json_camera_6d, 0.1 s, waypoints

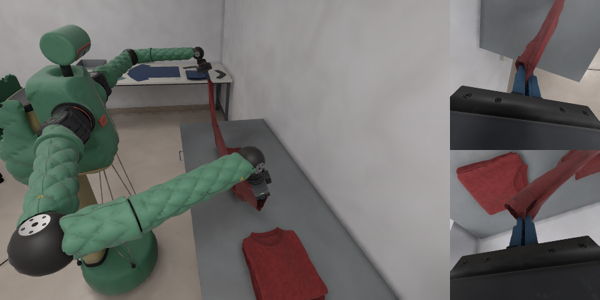R 131 161 818, 28 62 73, -23 -70 68, 3. L -124 -542 1760, 35 80 49, -92 40 0, 3. Base. Camera 1814, 5 -81 -58
{"right": {"position": [0.131, 0.161, 0.818], "rotation": [-0.932, 0.359, 0.050, -0.232, -0.696, 0.680], "gripper": 0.003}, "left": {"position": [-0.124, -0.542, 1.760], "rotation": [0.192, 0.450, -0.872, -0.916, 0.401, 0.005], "gripper": 0.003}, "base": [0.000, 0.000, 0.000]}

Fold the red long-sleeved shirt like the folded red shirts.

{"right": {"position": [0.103, 0.193, 0.833], "rotation": [-0.936, 0.350, 0.042, -0.230, -0.696, 0.680], "gripper": 0.006}, "left": {"position": [-0.163, -0.511, 1.773], "rotation": [0.193, 0.446, -0.874, -0.935, 0.354, -0.026], "gripper": 0.004}, "base": [0.000, 0.000, 0.000]}
